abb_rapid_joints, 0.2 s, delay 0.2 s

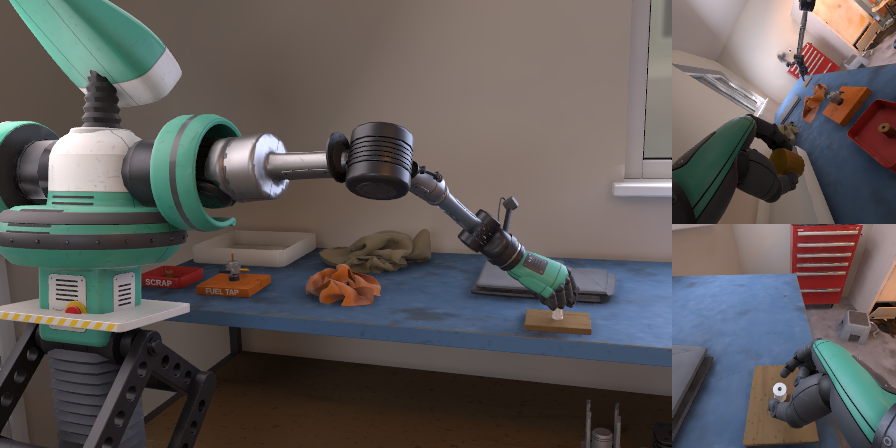R joints 59 100 -81 87 39 -45 143, 397 -753 50, 57 -17 -81, -30 -95 -1, 19, tips 15 23 124, 15 71 125, 7 43 74, -10 40 66, -21 39 59. L joints 86 39 -69 34 141 -96 -110, 612 268 172, 20 -51 -84, 22 86 -47, 28, tips 15 -27 124, 23 -68 125, 6 -71 125, -10 -43 56, -22 -41 51. Torso joints 236. Base. Camera -859 -788 429, 92 36 -18, 36 -93 -4
T_ROB_R: MoveAbsJ [59.5,100.3,-81.1,87.1,39.4,-45.4,143.1], vmax, fine, tool0;
T_ROB_R: g_MoveTo 19.1;
T_ROB_R: Set_thumb [15.2,22.9,124.3];
T_ROB_R: Set_index [15.3,70.6,125.4];
T_ROB_R: Set_middle [6.6,43.4,73.7];
T_ROB_R: Set_ring [-9.7,39.7,65.9];
T_ROB_R: Set_little [-21.4,38.6,59.3];
T_ROB_L: MoveAbsJ [86.4,39.3,-68.6,33.6,140.5,-95.7,-109.8], vmax, fine, tool0;
T_ROB_L: g_MoveTo 27.7;
T_ROB_L: Set_thumb [14.6,-26.8,124.1];
T_ROB_L: Set_index [23.4,-68.1,125.4];
T_ROB_L: Set_middle [6.0,-70.9,124.8];
T_ROB_L: Set_ring [-10.0,-43.0,56.0];
T_ROB_L: Set_little [-21.7,-41.5,51.1];
Set_torso [236.2];
Set_base [0.0,0.0,0.0];

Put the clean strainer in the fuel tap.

T_ROB_R: MoveAbsJ [58.6,98.9,-82.2,85.7,38.0,-44.3,145.2], vmax, fine, tool0;
T_ROB_R: g_MoveTo 20.3;
T_ROB_R: Set_thumb [15.2,22.0,124.1];
T_ROB_R: Set_index [15.3,71.3,125.7];
T_ROB_R: Set_middle [6.6,43.4,73.8];
T_ROB_R: Set_ring [-9.7,39.9,65.5];
T_ROB_R: Set_little [-21.1,38.6,58.8];
T_ROB_L: MoveAbsJ [86.4,39.4,-68.6,33.7,140.5,-95.6,-109.8], vmax, fine, tool0;
T_ROB_L: g_MoveTo 12.5;
T_ROB_L: Set_thumb [17.7,-51.9,116.0];
T_ROB_L: Set_index [22.2,-54.4,121.4];
T_ROB_L: Set_middle [6.0,-60.6,121.0];
T_ROB_L: Set_ring [-10.2,-43.3,55.8];
T_ROB_L: Set_little [-21.1,-40.6,51.9];
Set_base [-0.2,0.0,0.0];
